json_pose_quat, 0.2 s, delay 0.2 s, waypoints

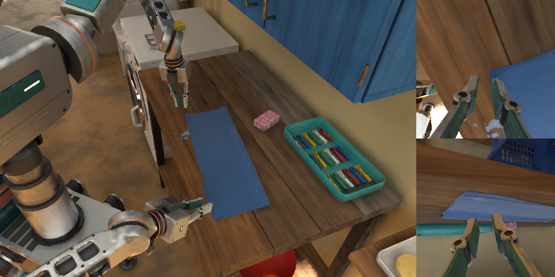R 620 75 65, 26 81 -52, -96 24 -12, 22. L 350 474 72, 3 11 -99, 98 17 5, 22. Camera 841 -386 792, -30 67 -68, 92 40 0
{"right": {"position": [0.620, 0.075, 0.065], "rotation": [0.413, -0.562, 0.669, 0.258], "gripper": 0.022}, "left": {"position": [0.350, 0.474, 0.072], "rotation": [0.025, -0.642, -0.764, -0.053], "gripper": 0.022}}

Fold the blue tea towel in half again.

{"right": {"position": [0.617, 0.070, 0.076], "rotation": [0.412, -0.562, 0.669, 0.259]}, "left": {"position": [0.349, 0.472, 0.087], "rotation": [0.021, -0.643, -0.763, -0.054]}}
